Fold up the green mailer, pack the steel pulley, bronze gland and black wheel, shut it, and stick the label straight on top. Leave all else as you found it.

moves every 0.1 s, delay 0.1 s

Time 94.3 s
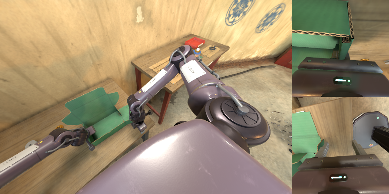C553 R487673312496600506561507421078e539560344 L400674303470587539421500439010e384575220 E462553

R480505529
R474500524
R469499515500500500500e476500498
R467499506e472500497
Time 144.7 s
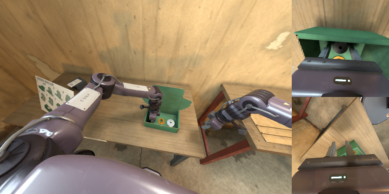C548 R588640316486598514427500432031e624550240 L513677346500600500522500598061e452570325 E520548

hold
R492490518499492499520 L499474499
R486482536499483498500 L497449500500500500490
R483478544499480498500 L488443503
R483479544498481498500 L475452505e473474502
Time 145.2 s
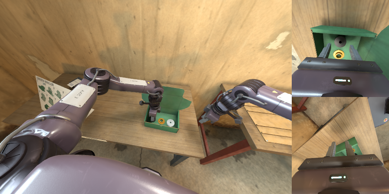C548 R584636326486598511439500421031e620548249 L512663347500600501522499598061e448564326 E520548

R483478543498481498500 L460469507e465481499
R484478542498481498500 L447485509499500499500e456489495
R484479541499481498500e444482546 L441493511e454492490
R485481539499482498500e438485541 L441494512
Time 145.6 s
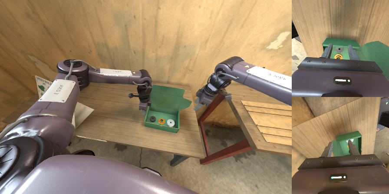C548 R577626345486599503465498406051e604542269 L494651350501600500522500598051e431555325 E520548

R492486524500489498500 L443493513500500499500
R497494507501496499500 L451488515499500499500
L484476518499500498500
L519464522499500497500e521480509
